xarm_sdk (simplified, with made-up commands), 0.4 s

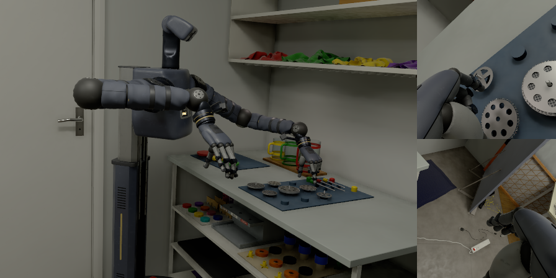R 399 -440 240, 0 0 -100, 87 -50 0, 96, tips 15 -12 123, 21 106 124, 4 106 125, -13 107 122, -28 104 102. L 612 248 67, -1 0 -100, -69 72 0, 63, tips 15 6 124, 15 -100 125, 6 -43 74, -10 -40 66, -22 -39 60. Base. Camera 725 -1649 565, -28 94 -19, 95 30 5
right.set_servo_cartesian([399.4, -439.9, 240.0, -179.8, 0.2, 60.2])
right.set_gripper_position(850)
right.move_thumb(15.0, -12.0, 123.1)
right.move_index(21.1, 105.6, 124.2)
right.move_middle(4.0, 106.3, 125.3)
right.move_ring(-12.5, 106.7, 121.6)
right.move_little(-28.1, 104.4, 102.2)
left.set_servo_cartesian([612.3, 248.0, 66.8, 179.9, -0.4, -136.4])
left.set_gripper_position(556)
left.move_thumb(14.9, 6.1, 124.4)
left.move_index(14.9, -99.9, 125.0)
left.move_middle(6.3, -43.5, 74.3)
left.move_ring(-9.7, -40.3, 65.7)
left.move_little(-21.7, -39.3, 59.8)
base.move(0.0, 0.0, 0.0)

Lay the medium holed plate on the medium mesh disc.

right.set_servo_cartesian([398.9, -439.8, 240.2, -179.8, 0.2, 60.2])
left.set_servo_cartesian([619.9, 250.2, 66.9, 180.2, 0.0, -134.9])
left.move_thumb(15.0, 5.8, 124.3)
left.move_middle(6.3, -43.6, 73.8)
left.move_little(-21.6, -39.3, 59.9)
